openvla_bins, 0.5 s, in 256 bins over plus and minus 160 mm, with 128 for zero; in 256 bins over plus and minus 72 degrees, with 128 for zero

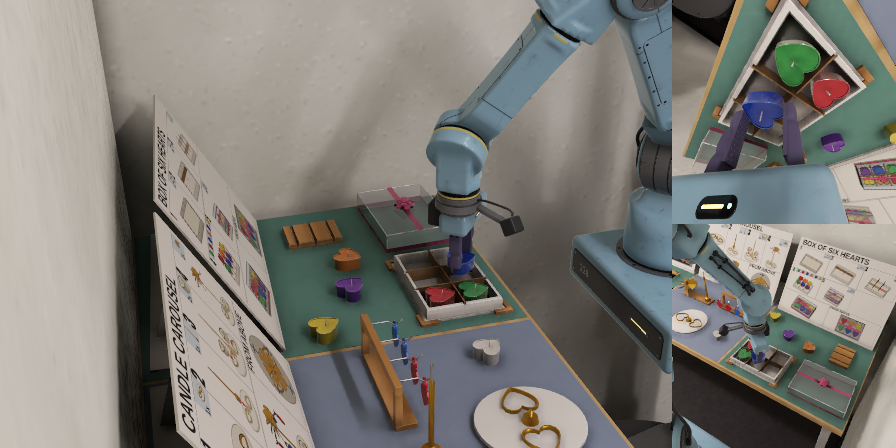R 187 54 1368, 4 89 46, -44 43 -79, 41. Camera 745, -4 -89 -46

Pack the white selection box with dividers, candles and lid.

129 143 136 128 127 128 181
